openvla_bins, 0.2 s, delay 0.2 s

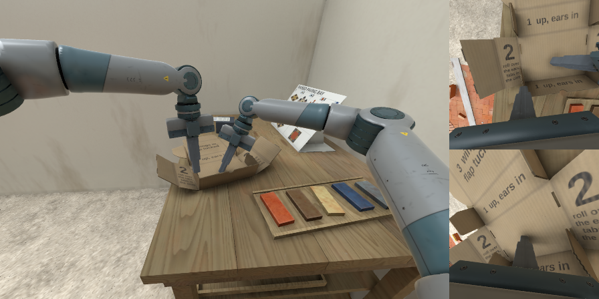R -9 79 633, -40 87 29, 89 44 -12, 0. L -92 60 517, 4 92 39, 92 -19 34, 0. Base. Head -8 28. Camera 389, 0 -88 -48

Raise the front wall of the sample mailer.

128 128 128 128 128 128 0 127 127 131 129 128 128 0 128 128 128 128 128
